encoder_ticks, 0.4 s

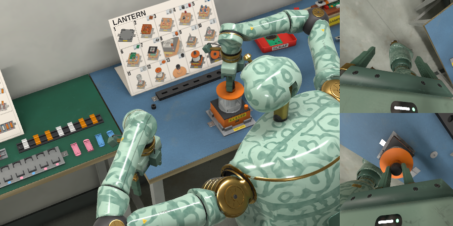R joints 121 46 -93 114 -114 114 -2, 475 -192 159, 0 0 -100, 53 -85 0, 29. L joints 150 74 -105 135 163 -126 126, 350 299 217, 0 0 -100, 32 -95 0, 110. Torso joints 204. Base. Camera -481 890 1471, 54 -46 -71, -69 -72 -7
3421,2576,988,3345,750,3341,2026,29,3753,2891,849,3582,3906,611,3476,110,204,0,0,2048

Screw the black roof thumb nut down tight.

3367,2577,1053,3345,697,3398,2601,26,3753,2891,849,3582,3906,611,3476,110,204,0,0,2048
